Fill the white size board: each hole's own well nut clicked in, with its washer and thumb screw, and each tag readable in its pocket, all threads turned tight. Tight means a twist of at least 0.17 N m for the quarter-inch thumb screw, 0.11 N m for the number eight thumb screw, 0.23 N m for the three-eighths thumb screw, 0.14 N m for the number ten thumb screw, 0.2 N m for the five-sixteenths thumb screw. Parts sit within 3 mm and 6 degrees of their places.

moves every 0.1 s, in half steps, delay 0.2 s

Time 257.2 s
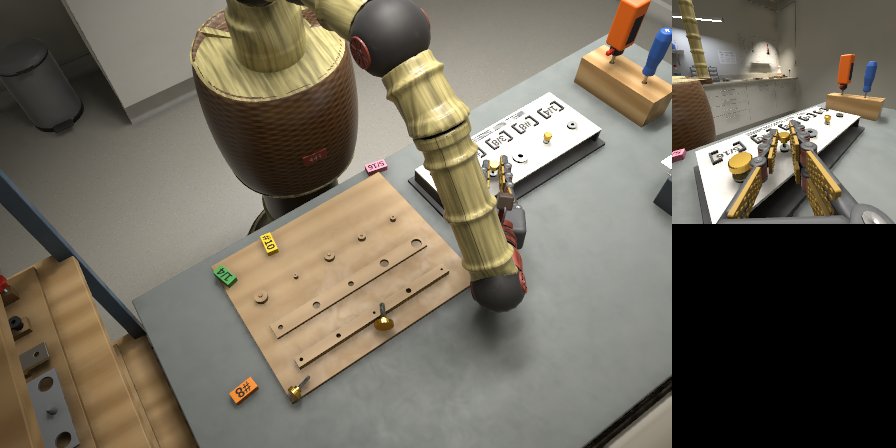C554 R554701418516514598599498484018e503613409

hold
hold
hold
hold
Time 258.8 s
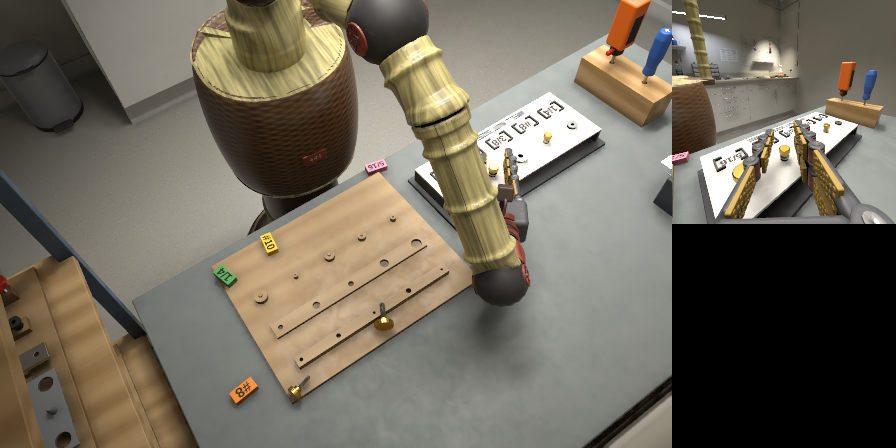C554 R553695417516515598599493485035e502608410

R467480461476486457500
R462482456473482450500
R460486454470478446500
R459490452468476445500
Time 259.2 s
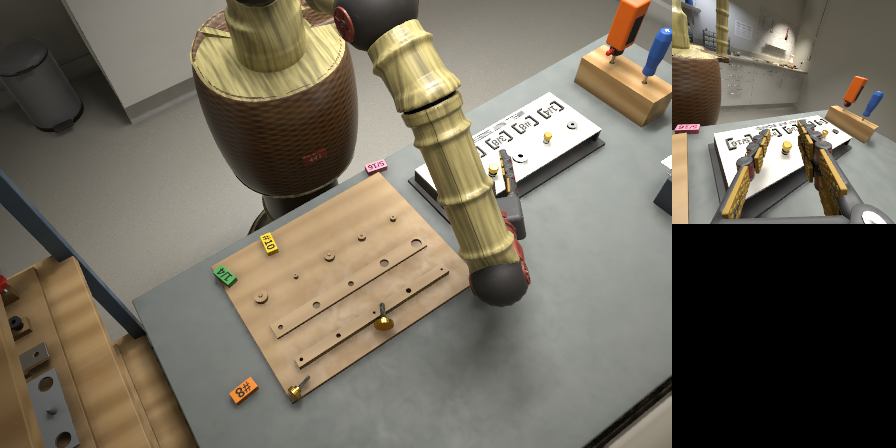C554 R548692410513525596594467496044e499602410

R457496453470474446500
R457498453471472448500
R459502452471468448500
R459502450471466448500
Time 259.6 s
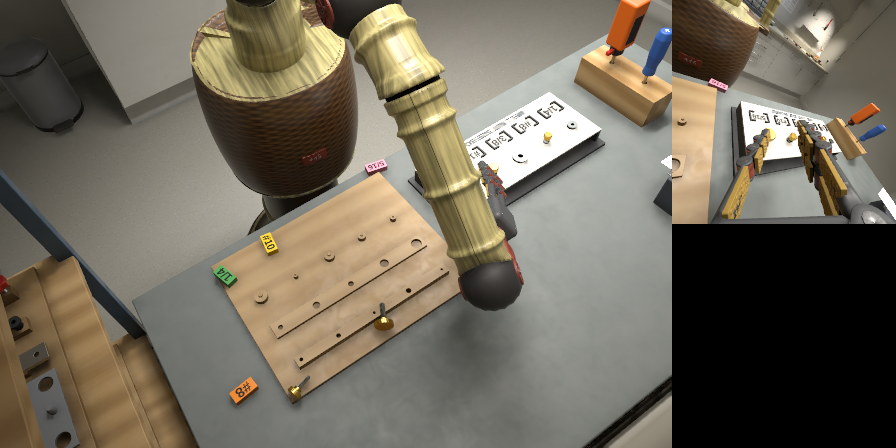C554 R540691400510540591574435520044e494597409

R457506451471464450500
R457506453473464452500
R457504451474462454500
R457504451474458456500
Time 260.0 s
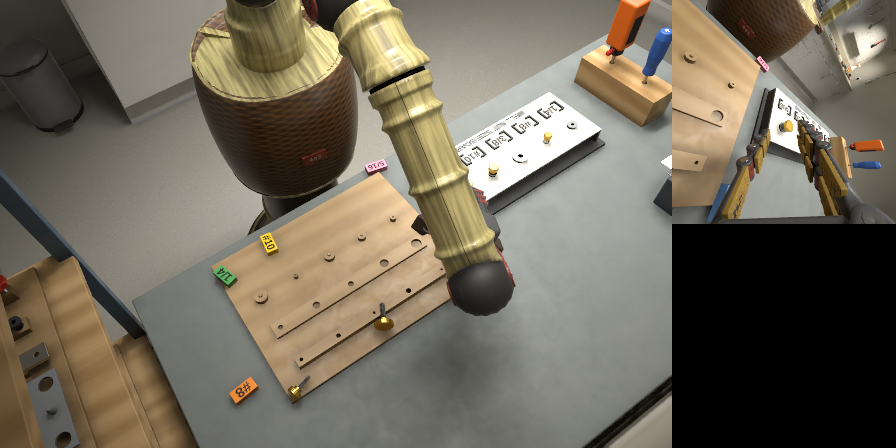C554 R533692390506554584539421548044e489593409

R459504450472456456500
R459506452474454458500
R457504453474452458500
R457504453475452460500
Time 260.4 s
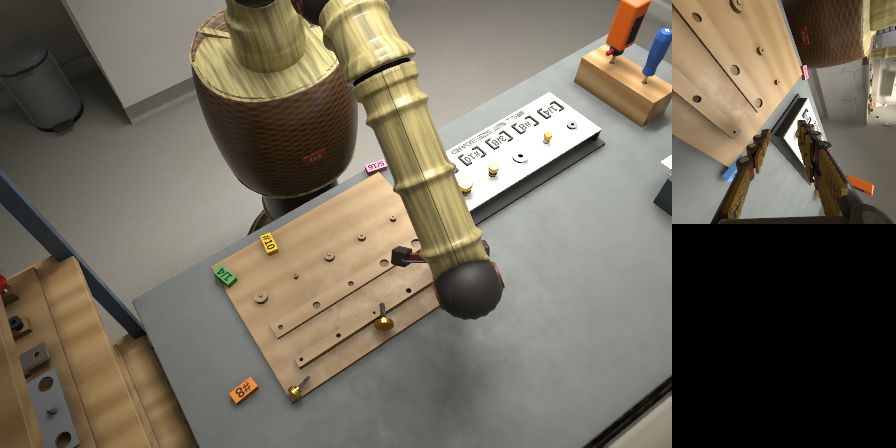C554 R525694380503567575497425567044e486590408

R459504450475450462500
R459504450478448465500
R459506450478446467500
R459504450478446469500
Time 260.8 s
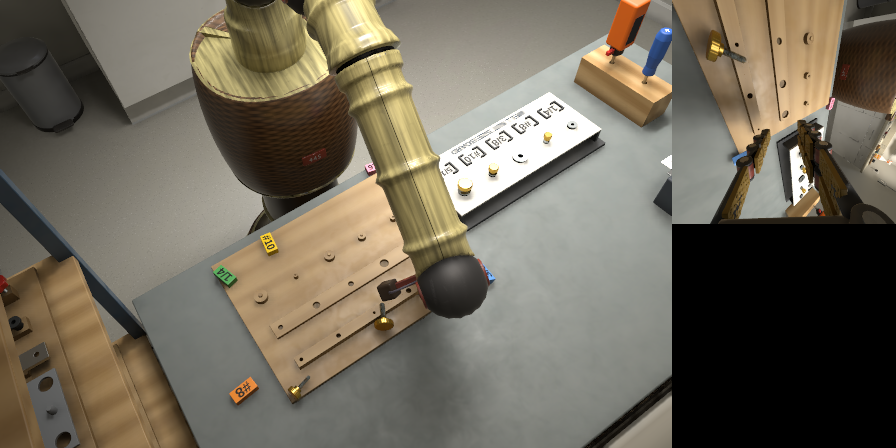C554 R517695369499578563455443569044e482587409

R457504451478444469500
R457504453479442471500
R459506452479442475500
R461506452480442477500
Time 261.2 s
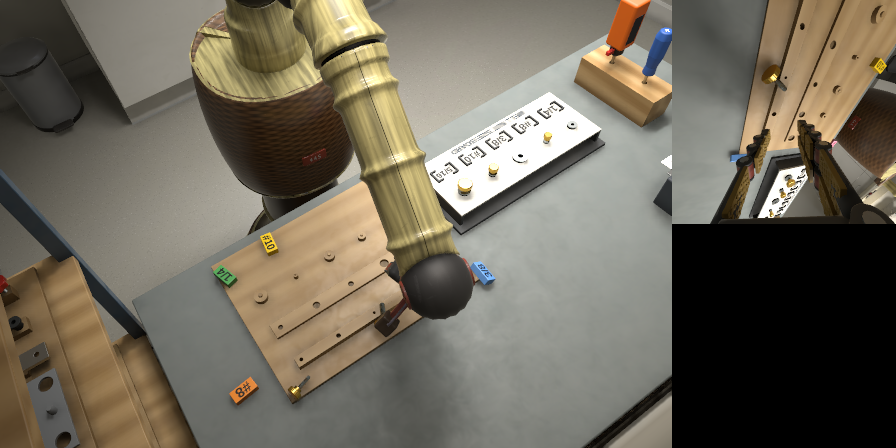C554 R509697359495586551421466551044e479585409

R462510454481444481500
R467514461483450485500
R472516468488458488500
R480516477490470491500
